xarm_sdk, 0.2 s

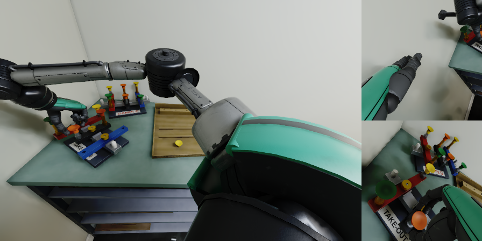R 594 -146 991, -2 6 -100, 47 -88 -6, 40, tips 15 19 125, 24 74 126, 6 74 126, -10 41 65, -21 40 57. L 392 126 1190, 0 1 -100, -100 0 0, 29, tips 55 -104 74, 27 -143 97, 4 -154 102, -18 -145 97, -39 -121 88. Base. Head -55 31. Camera 110 -74 1305, 41 -70 -58, -81 -57 11
right.set_servo_cartesian([594.5, -145.7, 990.7, -176.6, -0.8, 28.3])
right.set_gripper_position(357)
right.move_thumb(15.1, 19.0, 124.7)
right.move_index(24.1, 74.4, 125.8)
right.move_middle(6.2, 74.3, 125.7)
right.move_ring(-9.8, 40.9, 64.7)
right.move_little(-21.5, 39.5, 57.5)
left.set_servo_cartesian([391.9, 125.5, 1190.0, -179.9, 0.5, -89.8])
left.set_gripper_position(260)
left.move_thumb(55.3, -104.0, 74.0)
left.move_index(26.9, -143.4, 96.9)
left.move_middle(4.3, -153.5, 101.9)
left.move_ring(-17.6, -145.0, 97.2)
left.move_little(-39.1, -120.6, 88.3)
base.move(0.0, 0.0, 0.0)
head.move(-55.0, 31.5)

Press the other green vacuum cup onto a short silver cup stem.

right.set_servo_cartesian([593.9, -146.2, 992.3, -176.6, -0.8, 28.3])
right.set_gripper_position(348)
right.move_thumb(15.1, 20.0, 124.7)
right.move_index(24.1, 73.4, 125.8)
right.move_middle(6.2, 73.3, 125.7)
right.move_ring(-9.8, 39.9, 66.0)
right.move_little(-21.6, 39.6, 59.1)
left.set_servo_cartesian([391.8, 125.4, 1190.1, -179.9, 0.5, -89.8])
left.set_gripper_position(261)
left.move_thumb(55.4, -104.0, 74.0)
left.move_index(26.6, -142.7, 97.5)
left.move_middle(4.3, -152.7, 102.7)
left.move_ring(-17.6, -144.7, 96.9)
left.move_little(-39.6, -122.9, 84.9)
base.move(0.0, -0.2, 0.0)
